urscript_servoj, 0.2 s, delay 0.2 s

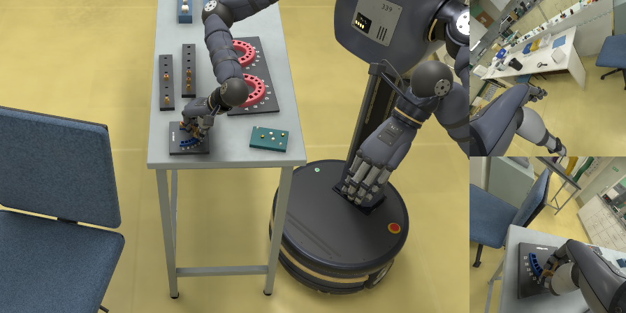R joints 54 33 -72 97 29 -112 124, 532 -231 36, 2 -2 -100, 33 -94 2, 4, tips 15 33 124, 16 60 125, 6 44 69, -10 41 62, -21 40 56. L joints 60 48 -24 112 56 -108 34, 534 298 334, 0 0 -100, -100 0 0, 96, tips 15 12 123, 21 -106 124, 4 -106 125, -13 -107 122, -28 -104 102. Torso joints 746. Base. Camera 1223 611 1178, -47 -46 -75, -73 69 3
servoj([0.9386, 0.5807, -1.2637, 1.6862, 0.5017, -1.9614, 2.1563]) # right
rq_move(245) # right
set_thumb([0.015, 0.033, 0.124]) # right
set_index([0.016, 0.060, 0.125]) # right
set_middle([0.006, 0.044, 0.069]) # right
set_ring([-0.010, 0.041, 0.062]) # right
set_little([-0.021, 0.040, 0.056]) # right
servoj([1.0424, 0.8439, -0.4160, 1.9616, 0.9711, -1.8791, 0.5945]) # left
rq_move(0) # left
set_thumb([0.015, 0.012, 0.123]) # left
set_index([0.021, -0.106, 0.124]) # left
set_middle([0.004, -0.106, 0.125]) # left
set_ring([-0.013, -0.107, 0.122]) # left
set_little([-0.028, -0.104, 0.102]) # left
set_torso([0.746])
set_base([0.000, 0.000, 0.0000])

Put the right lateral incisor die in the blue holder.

rq_move(228) # right
set_thumb([0.015, 0.029, 0.124]) # right
set_index([0.015, 0.064, 0.125]) # right
set_middle([0.006, 0.044, 0.071]) # right
set_ring([-0.010, 0.041, 0.063]) # right
set_little([-0.021, 0.040, 0.057]) # right
set_base([0.000, 0.000, -0.0002])
